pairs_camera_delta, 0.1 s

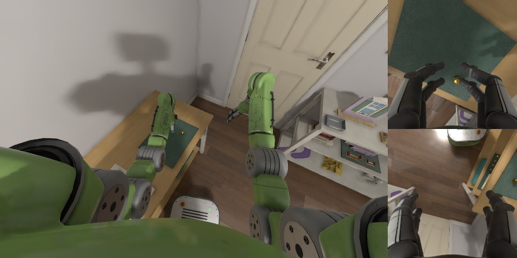R 265 -46 729, 0 53 85, -99 -14 9, 126, tips 18 -74 147, 18 74 147, -18 74 147, -18 -74 147. L -156 -11 889, -7 54 84, 2 -84 54, 30, tips 18 23 146, 18 -23 147, -18 -23 147, -18 23 147. Base. Camera 870, 0 -53 -85

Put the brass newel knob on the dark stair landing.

R: position x=+0 y=+0 z=+0 | L: position x=+46 y=+2 z=+16 rotation rx=+0.4 ry=+3.0 rz=+5.0 grip=-1 thumb thumb_x=+0 thumb_y=+0 thumb_z=+0 index index_x=+0 index_y=+0 index_z=+0 middle middle_x=+0 middle_y=+0 middle_z=+0 ring ring_x=+0 ring_y=+0 ring_z=+0 | base forward=+0 left=+0 turn_left=+0.0
